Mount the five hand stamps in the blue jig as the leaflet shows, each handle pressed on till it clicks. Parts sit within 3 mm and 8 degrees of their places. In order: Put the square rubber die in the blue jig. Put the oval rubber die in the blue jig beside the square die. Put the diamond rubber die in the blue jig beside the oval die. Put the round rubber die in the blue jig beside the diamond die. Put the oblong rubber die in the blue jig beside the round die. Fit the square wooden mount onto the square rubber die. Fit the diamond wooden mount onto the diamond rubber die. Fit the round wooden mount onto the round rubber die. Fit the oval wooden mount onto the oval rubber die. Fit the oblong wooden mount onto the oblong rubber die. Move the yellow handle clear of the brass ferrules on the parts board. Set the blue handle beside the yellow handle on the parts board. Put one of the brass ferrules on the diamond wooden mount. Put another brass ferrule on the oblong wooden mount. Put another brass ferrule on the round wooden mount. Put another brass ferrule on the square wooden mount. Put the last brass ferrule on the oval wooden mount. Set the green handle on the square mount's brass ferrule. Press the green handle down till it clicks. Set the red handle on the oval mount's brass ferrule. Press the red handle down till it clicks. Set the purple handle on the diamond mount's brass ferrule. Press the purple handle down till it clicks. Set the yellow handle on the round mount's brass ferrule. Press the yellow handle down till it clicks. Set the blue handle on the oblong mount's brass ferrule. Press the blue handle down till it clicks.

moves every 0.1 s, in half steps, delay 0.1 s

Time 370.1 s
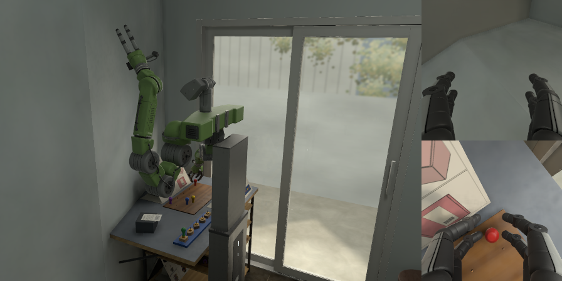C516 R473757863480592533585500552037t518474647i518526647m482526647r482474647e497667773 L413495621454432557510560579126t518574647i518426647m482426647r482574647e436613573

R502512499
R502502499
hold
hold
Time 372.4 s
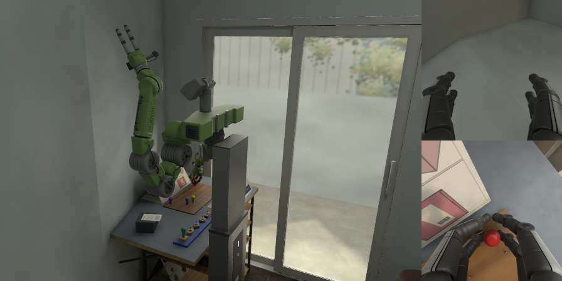C516 R473760863480592533585500552001t518491647i518509647m482514648r482487648e497668774 L413495621454432557510560579126t518574647i518426647m482426647r482574647e436613573

R501474497r500510496e501514481
R497452490r500510496
R478446464497496499500
R461450435495492496500
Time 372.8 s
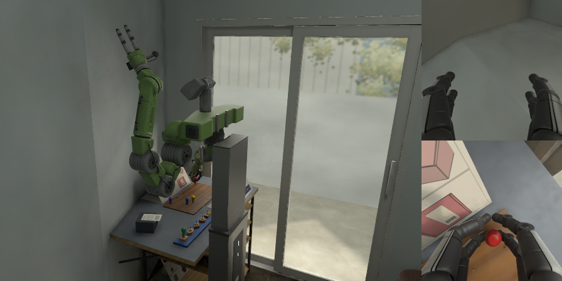C516 R472754862480592533585500552001t518492647i518508647m482515649r482488648e497670770 L413495621454432557510560579126t518574647i518426647m482426647r482574647e435613573

R446458411493490495500
R435464401493488495500
R433468395491488496500e485514426
R432468394491488496500
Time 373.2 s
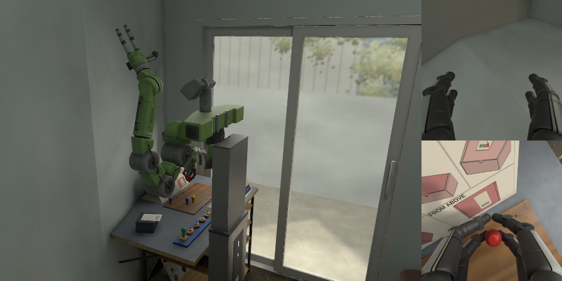C516 R460746843481594528581499559001t518492647i518508647m482515649r482488648e494672755 L413495620454432557510560579126t518574647i518426647m482426647r482574647e435613573

R433468395490488494500
R433470393490486494500
R432470394490486494500
R432470394490488494500
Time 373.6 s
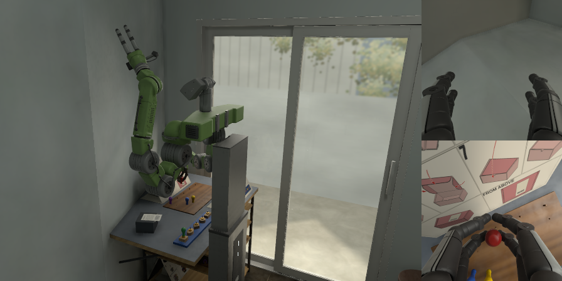C516 R446739820483596521575499566001t518492647i518508647m482515649r482488648e492673740 L413495620454432557510560579126t518574647i518426647m482426647r482574647e435613573

R432468394491488496500
R433470391493486495500e493494458
R435472392494484497500e494502460
R435472392495484498500e495508464
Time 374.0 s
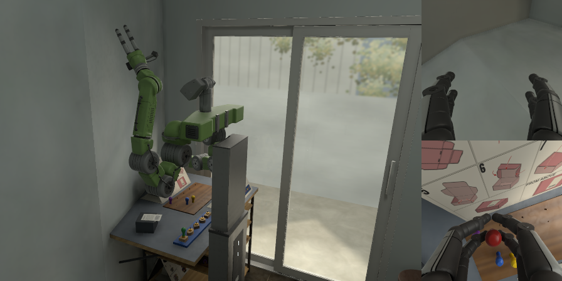C516 R431732798485598516569498573001t518492647i518508647m482515649r482488648e490671730 L413495620454432557510560579126t518574647i518426647m482426647r482574647e435613573

R437472391496484500500
R439474390499482503500
R444478387506476511500
R451484388510472519500
